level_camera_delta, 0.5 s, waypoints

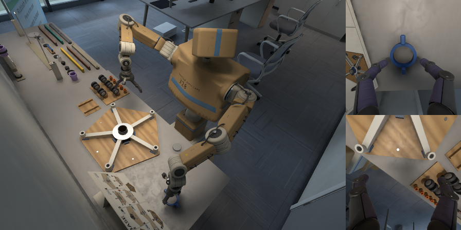R -220 878 934, -1 100 1, -99 -1 11, 126, tips 0 -85 140, 0 85 140. L 89 1018 302, 0 100 -1, 72 0 69, 74, tips 0 46 147, 0 -44 147. Base. Camera 1067, 7 76 64, 100 -9 0

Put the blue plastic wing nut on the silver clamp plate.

R500500500500500500499t500499500i500500500 L500538500500500500513t500506499i500493499 B500500500
